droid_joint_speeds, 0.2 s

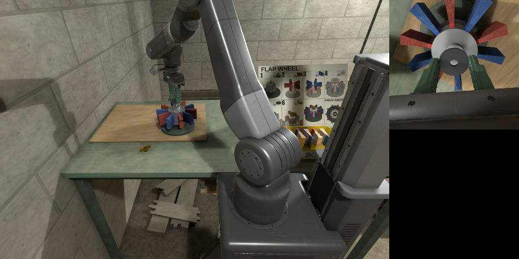R joints 53 42 73 0 65 -89, 343 -483 160, 0 0 -100, 59 -81 0, 42. Torso joints 466. Base. Camera 214 399 558, 4 -84 -54, -100 -3 -3

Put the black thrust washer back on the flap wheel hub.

[0.01, 0.03, 0.01, 0.00, -0.05, -0.01, 0.73, 0.000, 0.000, 0.000, 0.00]
